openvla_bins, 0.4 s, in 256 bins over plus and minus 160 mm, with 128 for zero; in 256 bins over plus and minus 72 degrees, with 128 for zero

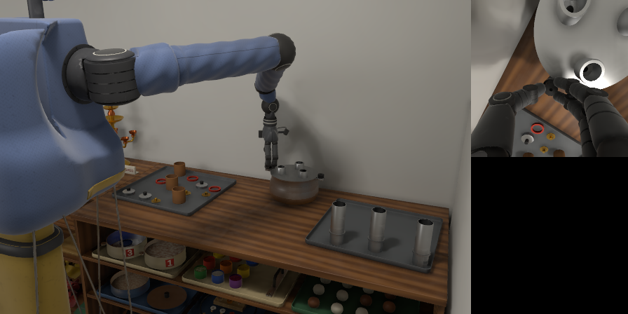R 152 27 2039, 1 94 33, 11 33 -94, 14, tips 0 -19 176, 15 17 178, -15 18 178. Base. Camera 823, -1 -95 -32

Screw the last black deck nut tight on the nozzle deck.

129 129 127 129 203 155 0 128 128 128 128 128 128 128 128 128 128 128 128
